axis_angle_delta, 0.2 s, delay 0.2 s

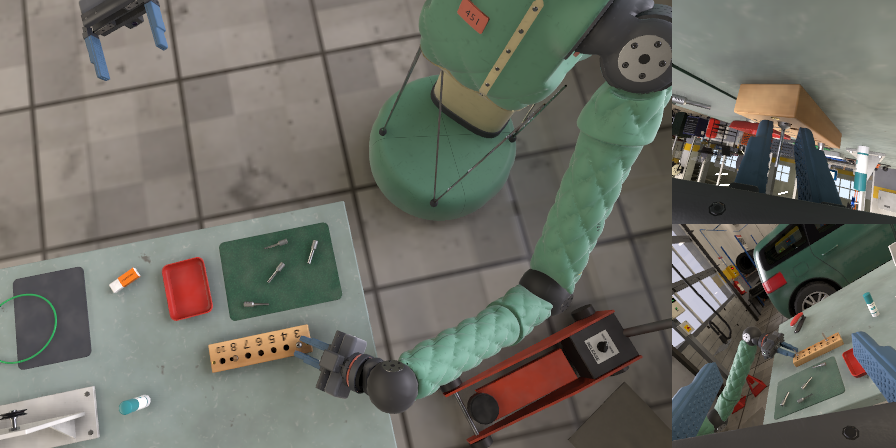R 635 -430 326, 57 82 -7, 75 -56 -35, 110. L 844 69 42, 23 -79 -56, 96 28 0, 20. Camera 783 105 1066, -17 -13 -98, -60 80 0

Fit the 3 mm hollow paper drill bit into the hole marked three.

right position: -0.1 0.0 0.0; rotation: -0.49 -0.86 -0.11 0.1
left position: -0.1 0.1 0.6; rotation: 0.91 -0.40 -0.13 0.1
